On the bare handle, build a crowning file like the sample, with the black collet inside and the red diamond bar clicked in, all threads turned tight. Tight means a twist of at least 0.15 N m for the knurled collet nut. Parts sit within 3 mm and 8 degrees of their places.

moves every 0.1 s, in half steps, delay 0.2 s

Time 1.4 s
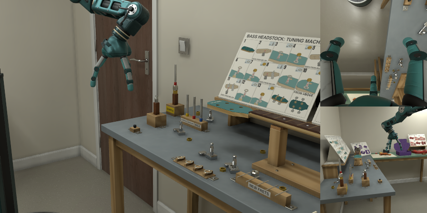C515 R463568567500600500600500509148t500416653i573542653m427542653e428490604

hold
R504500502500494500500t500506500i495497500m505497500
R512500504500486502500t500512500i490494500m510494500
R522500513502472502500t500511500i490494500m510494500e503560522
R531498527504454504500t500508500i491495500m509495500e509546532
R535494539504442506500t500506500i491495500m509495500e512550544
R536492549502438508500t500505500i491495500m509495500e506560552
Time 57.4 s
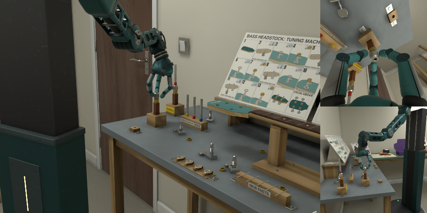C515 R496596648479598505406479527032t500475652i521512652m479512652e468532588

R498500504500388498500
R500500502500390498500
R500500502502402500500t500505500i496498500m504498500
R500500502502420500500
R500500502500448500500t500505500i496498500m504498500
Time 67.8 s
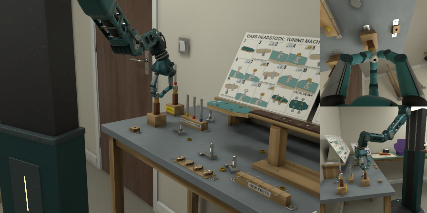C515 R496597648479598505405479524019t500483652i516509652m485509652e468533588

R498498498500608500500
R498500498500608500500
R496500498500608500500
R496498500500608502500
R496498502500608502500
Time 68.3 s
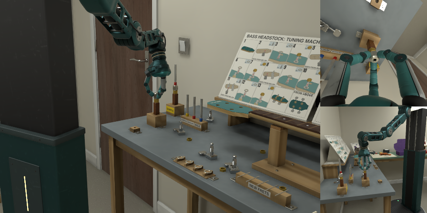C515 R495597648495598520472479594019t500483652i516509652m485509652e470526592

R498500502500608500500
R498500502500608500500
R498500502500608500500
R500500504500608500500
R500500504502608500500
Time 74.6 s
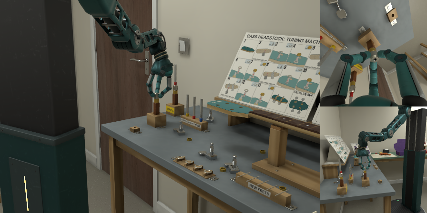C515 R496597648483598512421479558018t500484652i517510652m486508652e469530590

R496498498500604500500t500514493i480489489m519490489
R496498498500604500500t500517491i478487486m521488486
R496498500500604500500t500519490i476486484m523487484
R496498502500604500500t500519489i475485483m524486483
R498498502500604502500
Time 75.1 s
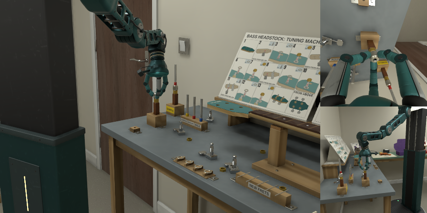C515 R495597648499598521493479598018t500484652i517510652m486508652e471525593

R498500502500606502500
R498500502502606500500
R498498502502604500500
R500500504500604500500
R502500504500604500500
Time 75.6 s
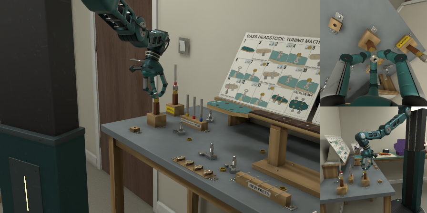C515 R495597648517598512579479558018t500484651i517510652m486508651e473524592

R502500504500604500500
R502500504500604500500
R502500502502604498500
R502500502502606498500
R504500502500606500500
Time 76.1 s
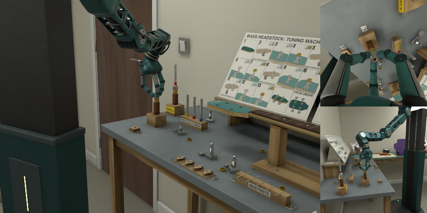C515 R495597649519598492592479466018t500484651i517510652m486508651e473530588

R504500502500604500500
R504500500500604498500
R504500500500600498500
R504500500500584498500
R504500500500564498500t500519490i475485483m524487484
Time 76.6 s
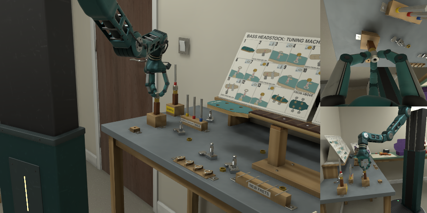C515 R495597649504598479521479404018t500484651i517510652m486508651e471536584

R502500500500534500500t500516492i478487486m521489487
R500500500500510500500t500513494i482489489m517491491
Ri482489489m517492491
Ri482488489m517491490
R500500500i482488489m517491490
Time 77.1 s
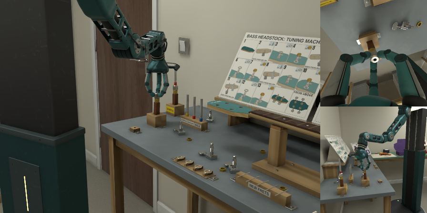C515 R495597649496598480483479404018t500483652i517510652m486508652e469538583

hold
hold
R500502500
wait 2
Rt500509496i487492493m513494494
R502500500t500503499i496497498m504498498
Rt500499500i501500500m499500500
Rt500499500m499501500
Rt500498500i501501500m499501500
Rt500498500i502501500m498501500
R500500500t500496500i503502500m497502500
hold
Ri500500499
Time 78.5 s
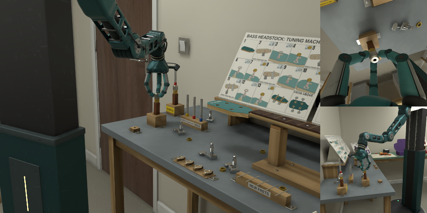C515 R496597649496598479483479404027t500479652i520512652m482510652e469537583

Ri499500500
R500500500500494500500
R498500500500470500500
R498500500500440500500
R498500498500414500500m499501500
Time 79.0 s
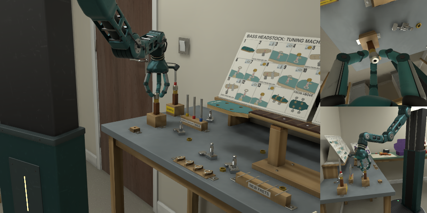C515 R495597649498598479493479403029t500477652i521512652m480511652e470537583

R496500498500396500500t500499500
R496500498500388500500
R498500498500388502500t500499500i501500500
R500498498500388502500t500499500
R500498496500388502500m499500500
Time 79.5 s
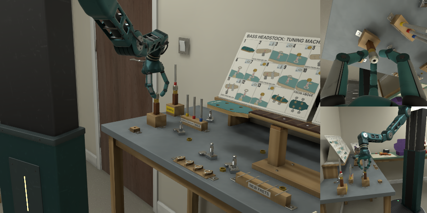C515 R495597649516598486575479438031t500476652i521512652m479512653e472534585

R500500496500388500500
R500500496500390500500
R500500498500390500500
R502500498500388500500
R502500496498388500500
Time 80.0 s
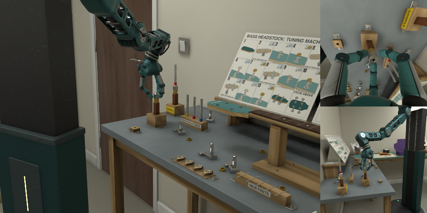C515 R495597648520598508591479536032t500476652i521512652m479512653e474527590

R502498498498394500500t500503500i498499500m503498500
R500498498498410500500t500504500i496498500m505497500
R500500498498430500500t500504500
R500500500500462500500t500504500i496498500m505497500
Rt500504500i496498500m505497500
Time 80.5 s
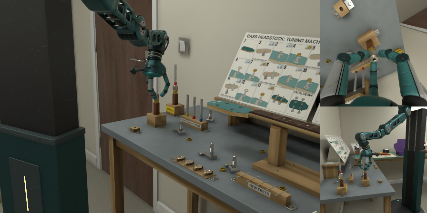C515 R495597648506598520528480594025t500479652i518511652m483510653e473522593

Rt500499500i498499500m502499500
R500500500500506500500t500508497i490494495m511494494
R498500500500528500500t500516492i480489488m520488487
R498500502500556500500t500522488i474485482m526485481
R498500502500580500500t500520489m525486483
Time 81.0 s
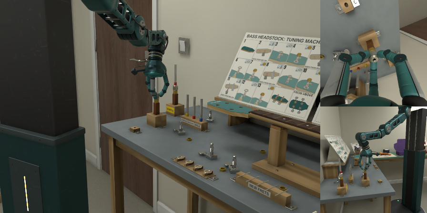C515 R495597648507598519532479592019t500481652i516509652m486508652e473523593

R498498504500596500500
R498498504502602500500
R498500504502604500500
R498498504500604500500
R500500506500604500500
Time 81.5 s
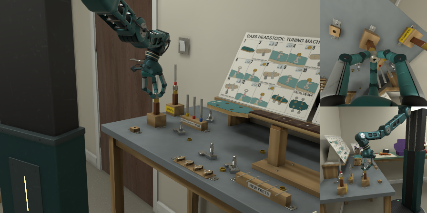C515 R495597648520598507592479534018t500482652i516509652m486508652e474526591

R502500506502604500500
R502500506502604498500i477486484m525485482
R502500504500604498500
R502500504500600500500i479487485
R504498502502586500500
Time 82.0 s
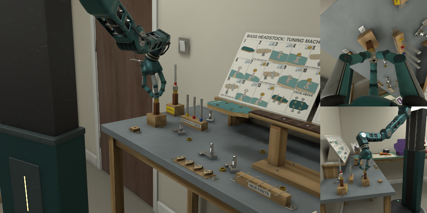C515 R495597649516598487579479443018t500484651i514508651m484509653e473532586

R504498500502566498500t500516492i477487485
R502500500500536498500
Rt500515492i479489487m530483480
hold
Ri480490487
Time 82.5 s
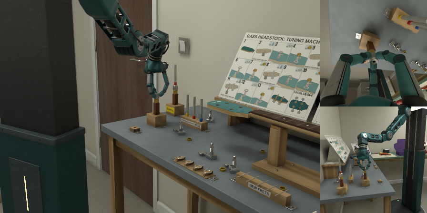C515 R496597649509598481543479412017t500485650i513507650m482510653e471535584

Rt500511494i485493491m522487487
R498498498500502500500t500503499i495498498m507496497
Rt500499500i501500500m499500500
Rt500499500m499501500
Rt500499500i501501500m499501500
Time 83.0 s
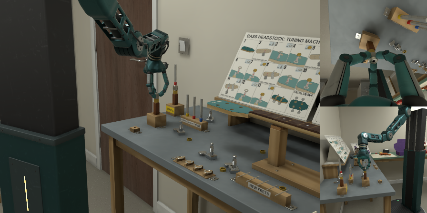C515 R496597649509598481543480412020t500483651i514508651m481511654e471536584

Rt500498499i501501499m498501499
Rt500497499i502501499m497501499
Rt500498500i502501500
Rt500500501
Rt500501500
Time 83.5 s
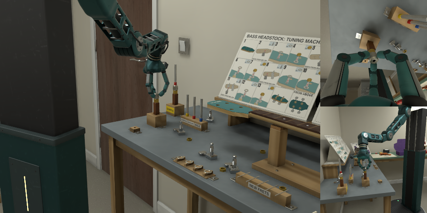C515 R495597649509598481543479412027t500480650i517510650m478513653e471536584

Rt500499501i502501501
Rt500497501i503502501m501500500
hold
R500496500t500497501i502501501m501499500
R500482500i502501501
R500470500500498500500
R504472502500490500500
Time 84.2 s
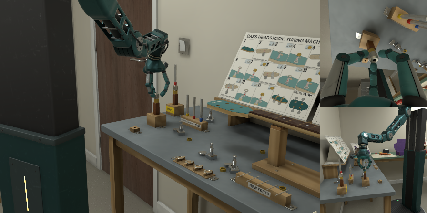C515 R495595649509598481543479412031t500476652i520512652m478513653e471536584

R508482502500480500500
R512490500502476500500
R512492500502474502500
R512494498500472502500
R512496496500472500500
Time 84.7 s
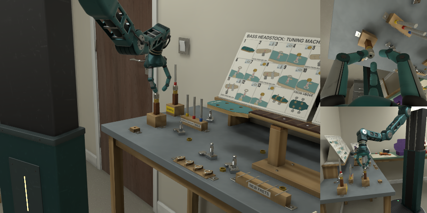C515 R497591649512598484558480421032t500476652i521512653m478512653e473534585

R512496496500472500500
R512494496500472500500
R512496494498470500500
R512500492498468500500
R512498494498468500500
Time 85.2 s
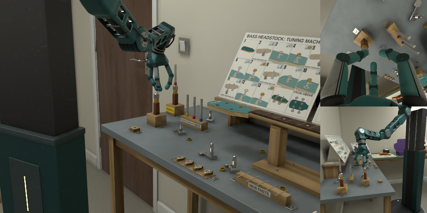C515 R500589648515598487576480437032t500476652i521512653m478512653e475532585

R510498494498468500500
R510498496498466500500
R510498496498466498500
R512498496498464498500
R510500498498464500500
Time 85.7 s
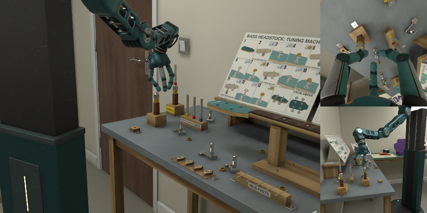C515 R504589647520598492592479468032t500476652i521512653m479512653e478528587

R508500500498462502500
R508500498498460502500
R506502496500458504500
R504504494500454506500
R502506490502450506500
